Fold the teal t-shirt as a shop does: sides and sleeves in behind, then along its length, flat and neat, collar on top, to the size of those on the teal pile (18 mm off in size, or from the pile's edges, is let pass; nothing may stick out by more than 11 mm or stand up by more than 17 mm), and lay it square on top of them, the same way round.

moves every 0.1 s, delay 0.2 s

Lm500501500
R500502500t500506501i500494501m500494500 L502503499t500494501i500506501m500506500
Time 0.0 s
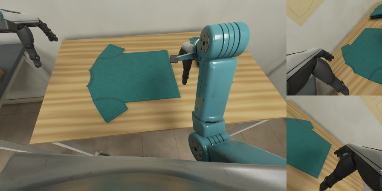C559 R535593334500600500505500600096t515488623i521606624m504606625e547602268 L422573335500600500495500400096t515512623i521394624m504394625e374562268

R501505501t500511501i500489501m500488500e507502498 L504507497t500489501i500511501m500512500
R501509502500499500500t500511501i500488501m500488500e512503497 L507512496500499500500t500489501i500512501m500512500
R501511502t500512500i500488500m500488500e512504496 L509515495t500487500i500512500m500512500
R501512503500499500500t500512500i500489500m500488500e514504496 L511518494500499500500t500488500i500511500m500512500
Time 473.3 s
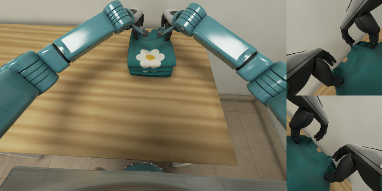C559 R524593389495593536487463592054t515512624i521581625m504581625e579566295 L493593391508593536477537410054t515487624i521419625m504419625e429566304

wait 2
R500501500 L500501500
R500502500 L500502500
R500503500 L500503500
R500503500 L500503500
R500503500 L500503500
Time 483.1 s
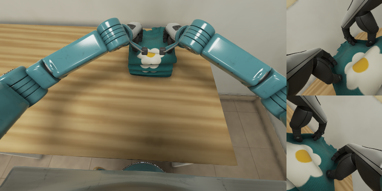C559 R525596368494595532486467594036t515522624i521573626m504573625e590572288 L493596370510594532477533409036t515478624i521428626m504427625e419573298

R499501495 L498502497
R499502496 L499501497t500505501
R499502496 L499501497
R499502495 L498502497t500505501
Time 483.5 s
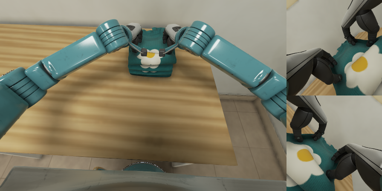C559 R524596367494595532486467594036t515522624i521573626m504573625e590573288 L492596369510594532477533409035t515478624i521428626m504427625e418574297

R499502495t500494501 L498502496t500505501
R499502497
Lt500506500
hold
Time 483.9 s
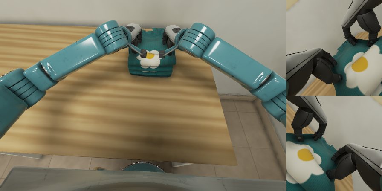C559 R524596365494594532486467593036t515522624i521573626m504573625e590573287 L492596367510594532477533409035t515478624i521428626m504427625e417574297

Rt501493500 Lt500507500
hold
hold
hold
hold
Lt499506501
Rt500494501
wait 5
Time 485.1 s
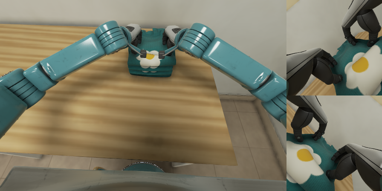C559 R524596365495595532486467594036t515521624i521573626m504573625e590573287 L492596367510594532477533409037t515479624i521428626m504427625e417574297

hold
hold
hold
Lt499505501
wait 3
R500499500t500493501 L500500501t499506500
R500497501t500492501i500501500m500501500 L500497502t499507500i500499499
R500495501 L499494502
R500493501t500494500m500502500 L499492501i500499500m500499500
R499491500m500501500 L500490499
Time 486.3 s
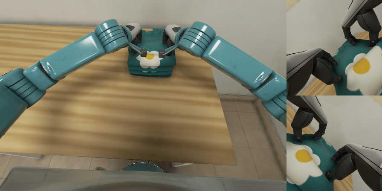C559 R524595365495595532486468594040t515518625i521573626m504573625e590573287 L492595368509594531477533408039t515482625i521428625m504427625e417574297

R499490498i500501500m500501500 L500489497t501500500
R500490494t500502500 L500490493t501497500
R500490491t500504500i500502500m500501500 L499491490t501496500i500499500m500499500
R500494489501500500500t500505500 L499495488501500500500
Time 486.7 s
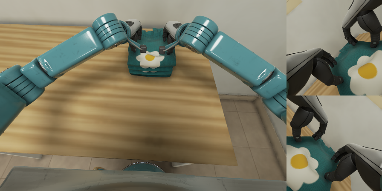C559 R524591364495595532486467594046t515513625i521574626m504574625e590572288 L492591367509594532477533408043t515485625i521427626m504426625e417572298

R500497488502500500500t500503499m500501500 L499498486503500500500
R500501486503500500500m500501500 L499501484503500500500
R500502484504500500500t500499500i500501500m500502500 L500502482503500500500
R500503483504500500500m500501500 L499503481504500500500
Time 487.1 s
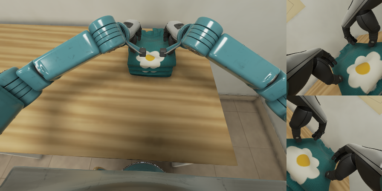C559 R524589360494594534486465593043t515518625i521576626m504575625e592572287 L491589361510593534477536409041t515481625i521426626m504426625e415573297

R500503482504500500500m500501500 L499503481504500500500t500501500i500499500m500499500e492505494
R500504482504500499500 L499503481503500500500
R500505482504500499500e507505492 L499503481503500500500
R501506484504500500500 L499504483504500500500
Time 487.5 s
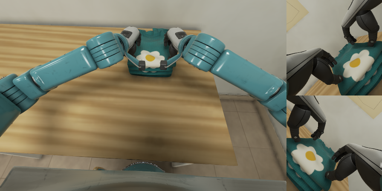C559 R524589352494591540486460590045t515517625i521576626m504577625e595575283 L491590353510591539477541412041t515481625i521425626m504425625e412576294

R500506486504500500500 L499505485504500501500
R500507489 L499506487503500500500
R500508490 L499507490503500500500
R500510491 L500510492503500500500
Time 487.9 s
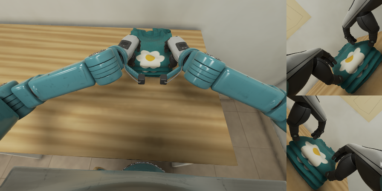C559 R524592346495589546486454588045t515516625i521576626m504577625e597578279 L491591346509589545477545414042t515482625i521425626m504425625e410579291

R500512493 L500513493503500500500
R500512496 L500513495503500500500
R500511498 L500513497
R500509500 L499511499501500500500
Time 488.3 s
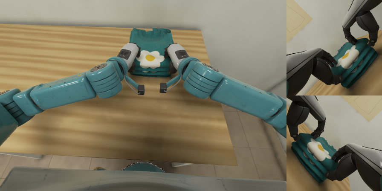C559 R524596342495589545486454588045t515516625i521576626m504577625e598580276 L490596343510587549477549416042t515482625i521425626m504425625e409582288

R500509500 L500509500
R499508500 L500507501
R500506501i500501500 L500506501
hold
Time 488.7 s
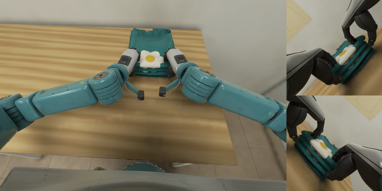C559 R524600342495589545486454588045t515516625i521577626m504577625e598582275 L490600343510586550477551417042t515482625i521425626m504425625e408584285

Ri500501499 L500502500
R500502500i500500499
hold
hold
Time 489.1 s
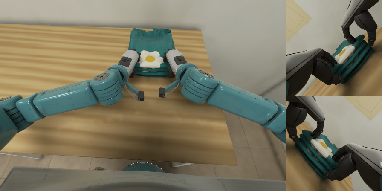C559 R524601342495589546486454588046t515516625i521578625m504577625e598583274 L490601343510586550477551417042t515482625i521425626m504425625e408585285

hold
R500501500502500500500t500502499i500498500m500498500 L501501501501500500500t500498500i500502500m500502500
R499501499504501500500t500504499i500499500m500499500e501501499 L501500501t500495499i500503499m500501500
R499501499504501500500t500509499i500495500m500497500 L501500500501500500500t500497500i500503500m500502500
R499501499503500499500t500504500i500496500m500495500 L501499500502500500500t500497499m500501500e499498501
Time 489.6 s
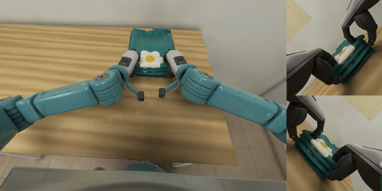C559 R524601342495589546486454587046t515516625i521578625m504577625e598583274 L490601343510586550477551417042t515482625i521425626m504425625e408585284

R500501499503500499500t500503500m500495500 L501500500502500500500t500492499i500505500m500503500
R500500499503500500500t500502501i500496501m500495500 L500500501502500500500t500496500i500504500m500504500
R499500499503500500500t500503500i500496500m500494499 L500500501502500499500i500505500m500505500
R499500499503500500500i500495500 L500500500502500499500t500498501i500505500m500505500
